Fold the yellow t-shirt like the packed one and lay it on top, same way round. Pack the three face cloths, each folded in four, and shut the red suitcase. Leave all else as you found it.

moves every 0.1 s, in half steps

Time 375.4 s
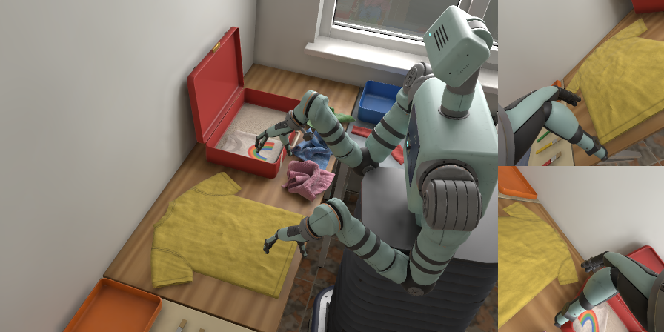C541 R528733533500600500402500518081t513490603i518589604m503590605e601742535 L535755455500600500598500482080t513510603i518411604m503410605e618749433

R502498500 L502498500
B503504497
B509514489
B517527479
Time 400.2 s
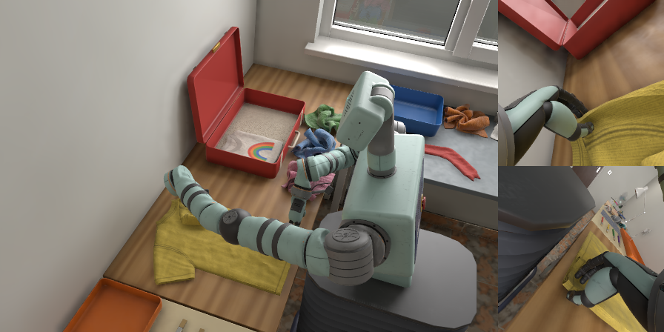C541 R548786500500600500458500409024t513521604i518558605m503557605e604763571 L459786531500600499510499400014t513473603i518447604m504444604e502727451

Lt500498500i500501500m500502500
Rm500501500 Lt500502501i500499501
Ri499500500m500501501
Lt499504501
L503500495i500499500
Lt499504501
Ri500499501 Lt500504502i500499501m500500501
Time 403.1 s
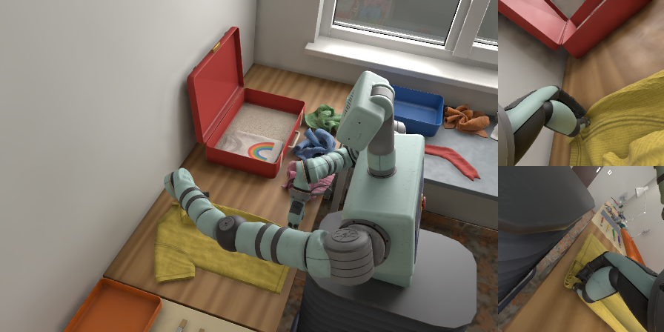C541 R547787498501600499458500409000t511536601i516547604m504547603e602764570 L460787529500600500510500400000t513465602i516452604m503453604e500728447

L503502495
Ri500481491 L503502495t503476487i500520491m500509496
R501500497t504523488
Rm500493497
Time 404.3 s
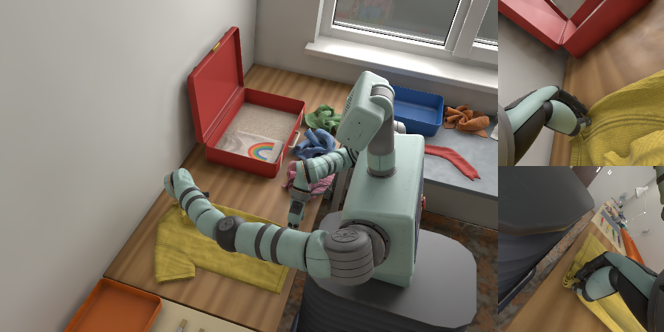C541 R547786498501600500458500409000t513536602i519546605m503546604e602764570 L459787529500600500510500400000t514466603i518453605m503454604e500728446

R500492494506500498500 L501492491504500499500
R498480488508500498500 L497480484508500498500
R496468480511498496500 L495466478511500496500
R494460475515498495500 L496456472513500496500
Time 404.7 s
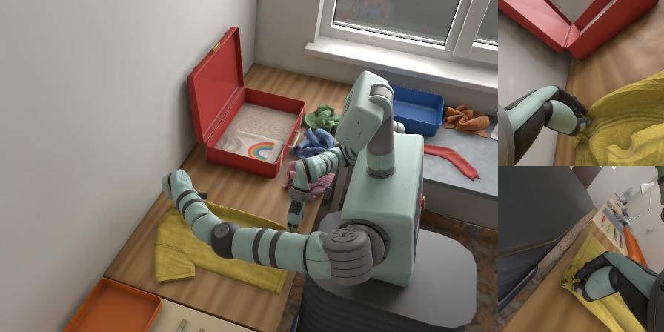C541 R546783496502600505459506409000t513536602i519546605m503546604e593763570 L459783527502600505510504401000t514466603i518452605m503454604e497729440

R494456473515500495500 L495454470513500496500
R492456473515500495500t504525486 L493456471513500496500
R494458473513500496500 L493458471511500496500
R493460471510500497500e415466476 L491458471510502497500
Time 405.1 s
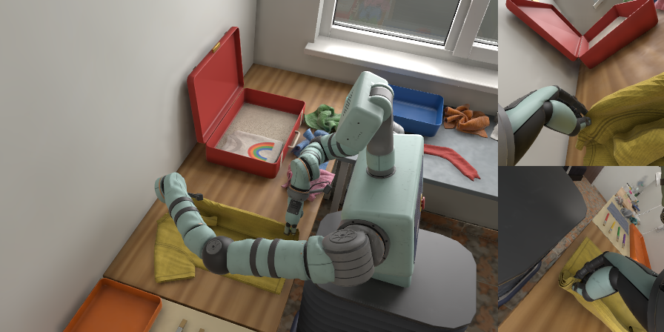C541 R544774490505598517459518410000t513536602i519546605m503546604e570756567 L457774521504599514510514401000t514466603i518452605m503454604e493729429

R492460469507500496500e422464472 L491458469507502496500
R492460467507500496500e424458471 L492458467507500496500i499521490
R491460465508500498500e430454469 L492460467508500498500
R491462465506500498500e435454466 L489464466508500498500i499521490
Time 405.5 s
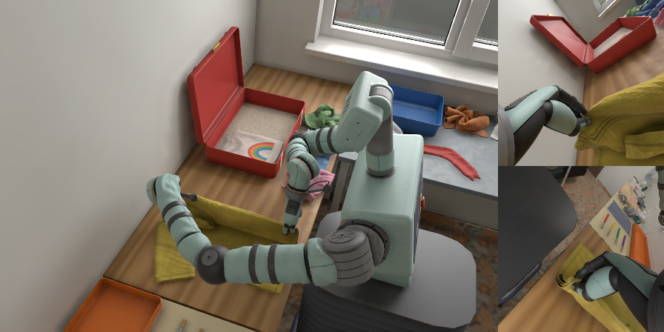C541 R542765484508597523460524412000t513536602i519546605m503546604e553747560 L454765514507598520510519402000t513466603i517452605m503455604e491727421

R491466463505500496500e443458463 L489468464506500498500m501509496
R488472462505500496500e450462461 L489472464506500498500
R488476460506500498500e460466458 L490474461505500496500t503473486
R489478457504500499500e466472456 L489478457503500497500i499522490
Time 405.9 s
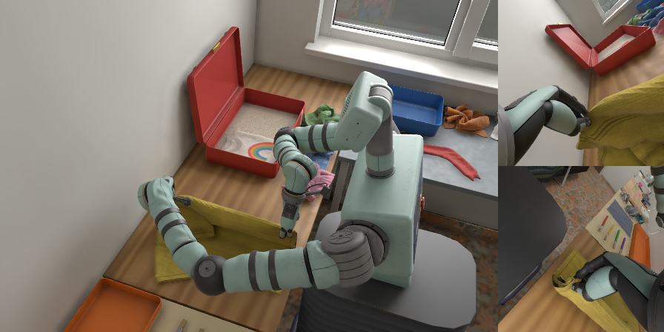C541 R539759475510595528460530413000t513536602i519546605m503546604e541737551 L451759506509597524510523403000t514466603i517452605m503455605e490726413

R488480455504500499500e469474453 L486480456504500499500
R486482456504500499500e473478452 L486482456506500498500i499522489
R486486456504500499500e477482453 L486486454506500498500t503472485i498522489m501510495
R486492456504500499500e481488453 L486490454504500499500
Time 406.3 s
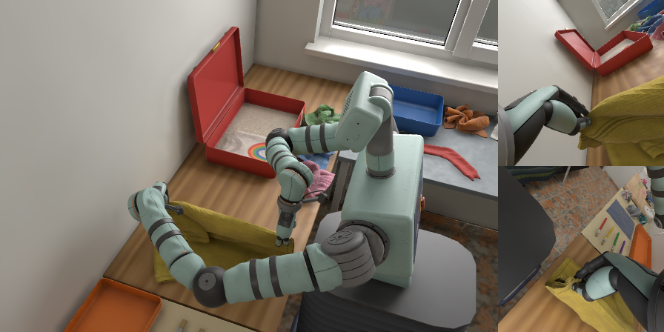C541 R536756465511594532461533414000t513536602i519546605m503546604e534731540 L448756496510596528511527404000t514466603i518453606m504455605e490726405

R487498458504500499500e488496455 L489498457502500499500
R489506459e495506458 L489506459502500499500
R490514461502500499500e500514460 L488512462502500499500
R488520462e505520461 L488520462502500499500
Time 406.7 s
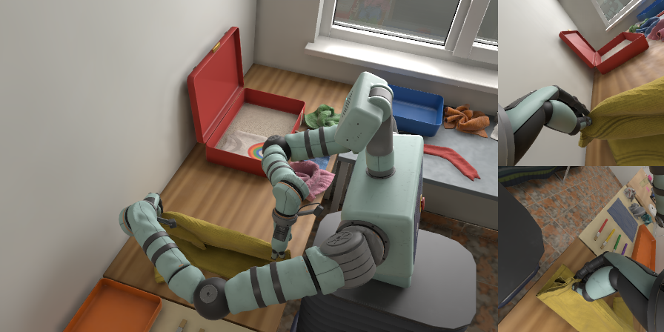C541 R533758456513593534461537415000t513536602i519546605m503546604e531731530 L445757487510595530511529405000t515466603i519453606m506455605e491728399

R488526462501500502500e508524464 L489526464502500499500
R489530464503500501500e510526464 L491530463502500499500
R491530465 L491530463502500499500
R491530465500500500500 L489528464502500499500
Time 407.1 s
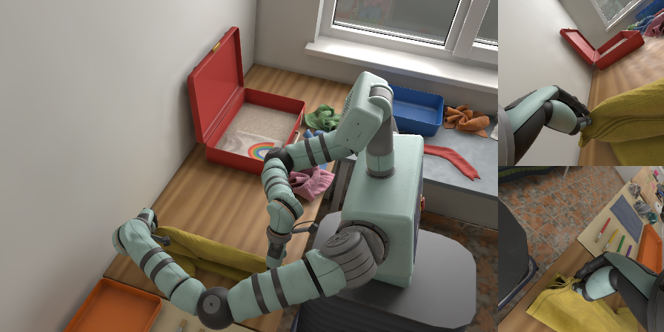C541 R529764447513592536461538416000t513536602i519546605m503546604e533735522 L442764478511594532511531405000t515466603i519453606m506455605e493731396

R491530465502500499500e505508469 L489528466
R489528466e497492471 L490528468502500499500
R490528468e496488474 L491528465
R490528468500500500500e498486473 L492528467
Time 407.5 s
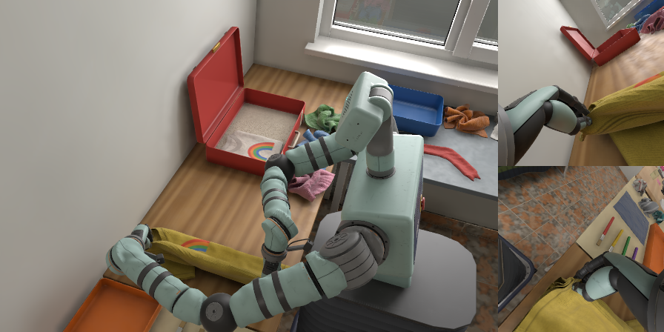C541 R527772440514592538462540417000t513536602i519546605m503546604e533735515 L439771470512594533511532406000t515466603i519453606m506455605e495735394

R492528467502500499500e499486469 L490530468502500499500
R492530469e499486469 L492530469
R491532471501500502500e499488469 L493532471
R492530473503500501500e501488468 L493530471502500499500
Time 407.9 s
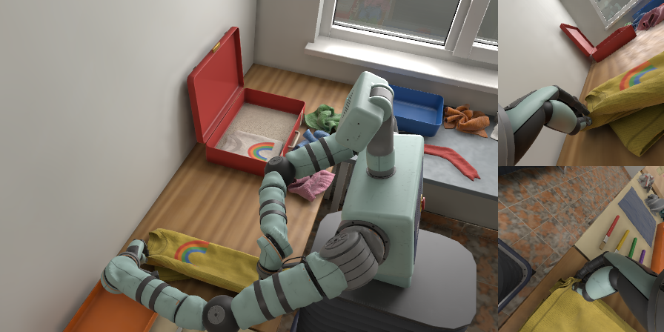C541 R524779432514591540462542418000t513536602i519546605m503546604e533731508 L436779463512593534511533406000t515466603i519453606m506455605e496737395

R495524478e502492472 L495524476
R497516484e503494482 L498514486
R500506494 L500504494
R502498499
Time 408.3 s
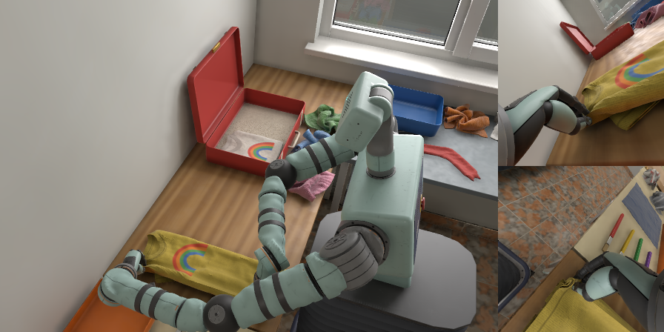C541 R523784429514590541462543418000t513536602i519546605m503546604e533729503 L435783459513593535511534407000t515466603i519453606m506455605e496738396

hold
hold
hold
L504496501
L503496503
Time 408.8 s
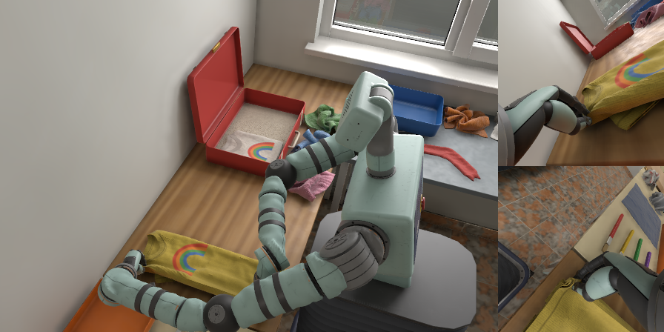C541 R523784429514590540462542418000t513536602i519546605m503546604e533729503 L435784459513593535512534407000t515466603i519453606m506455605e496738396

hold
R503496503 L503496503
hold
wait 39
R502498499t503519491i498484493m501494498 Lt502475487i497520490m499509495
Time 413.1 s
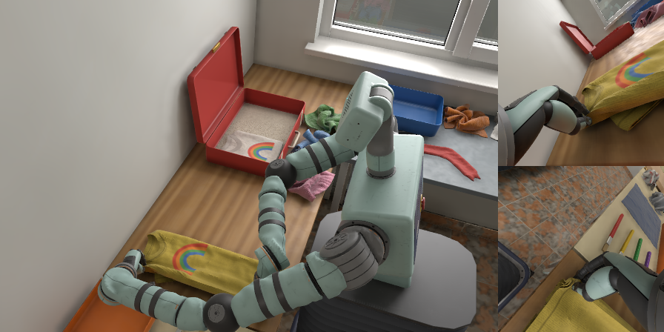C541 R523784429514590540462542418000t513536602i519546605m503546604e533729504 L435784460513593535512534407000t515466603i519453606m506455605e496738397

Rt502515493i498487494m501496498e495488497 Lt500487495i498511495m498503498
R501496497t502511496i499490496m500498499 L501494497t498500500i499501499m498498500
Rt502501500i502497499m500502500e495486497 L501494496t498504501i499498499m499496500
R501496497498500501500t500492502i500504500m500506501e495484497 L503494495t498508501i499494500m499493500
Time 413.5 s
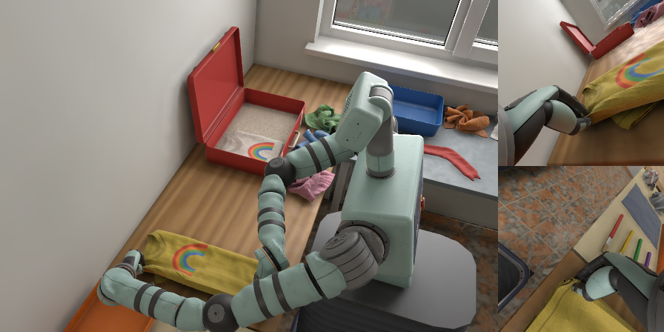C541 R523784428514590540462542418000t512536603i518547605m503546604e532726503 L434783459513593535511534407002t514468604i518452605m504452605e496738397

R501496496i500503500m500504501e496486499 L503494495t498506501i500496500m499496500
R499494496496500501500t501488502i500508500m500508501e496488501 L502494493t499508500i500494500m499494500
R497494497492500502500t500495500i500503500m500502500e495488506 L500492492496500501500t500503500i500498500m500498500
R497486497489500504500t500493500i500506500m500506500e491482513 L499486490492500502500t500505500i500495500m500495500
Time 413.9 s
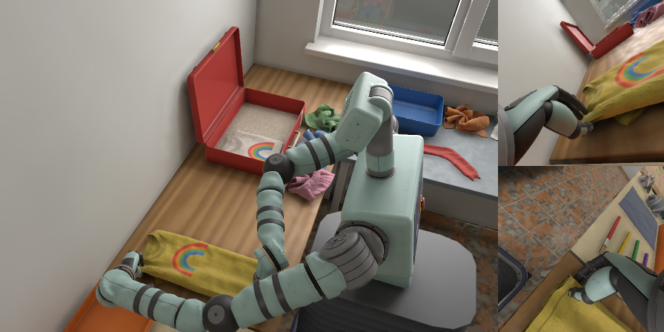C541 R522783427513592537461539417015t513525605i518553605m503553605e531723503 L434783457512593534511533406016t512476605i518447605m503446605e496737396

R495480497485500505500t500499500i500501500m500501500e489478520 L500478487490500503500t501501500i500498500m500498500
R493476498481500508500t500494500i500506500m500506500e489474524 L502472487491500505500t500505500i500495500m500495500
R492474500481502508500t500498500i500502500m500502500e489470526 L503470489489498505500t500502500i500498500m500498500
R492474507485508507500t500495500i500505500m500505500e487466525 L506474492488492502500t500505500i500496500m500496500
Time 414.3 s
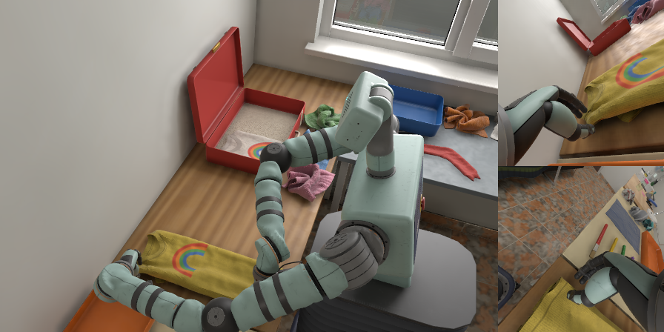C541 R520779426508596525459526412024t512521605i518557605m503558605e528717508 L433778454509596527511526404024t512479605i518442605m503442605e496734391

R490476514487516506500t500498500i500502500m500501500e489464526 L510474497488488502500t500502500i500498500m500498500
R489476524488520508500t500496500i500504500m500503500e492472534 L514474498486486502500t500503500i500497500m500497500
R488476535488522508500t500498500i500502500 L518472498486484502500
R488478543490522507500t500497500i500503500m500503500 L522476497487482500500t500503500i500498500m500498500
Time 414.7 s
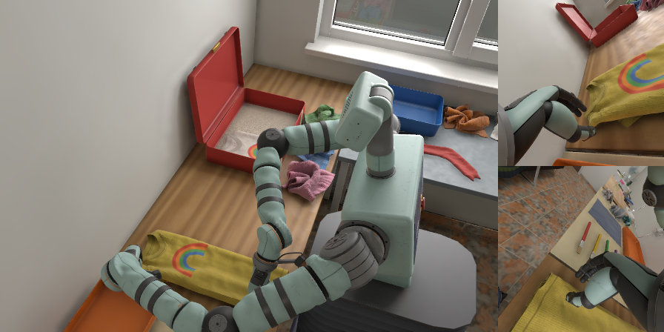C541 R517774430506599514446515417030t512518605i518561605m503560605e526710516 L435773453505598518521516404029t512482605i518440605m503439605e497730383

R486476548490522507500 L522476497487484500500i500498500m500498500
R488480541491518505500 L520480496490488501500
R493486531495512504500 L516484497494492502500
R497492518499506503500 L510490499496496501500
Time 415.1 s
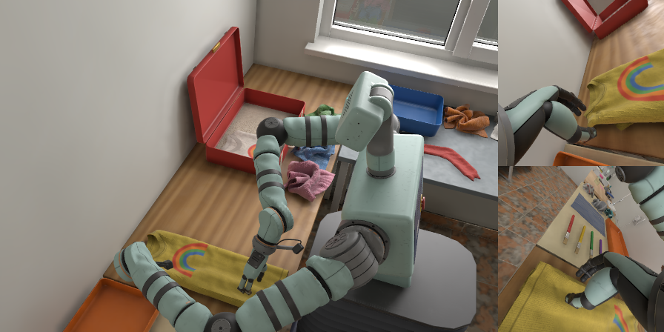C541 R514770439503600507435507425033t512516605i518562605m503562605e526709526 L439770452503599511531509405033t512484605i518438605m503438605e498726377

hold
R503496501
hold
R502498506 L504496501500498500500
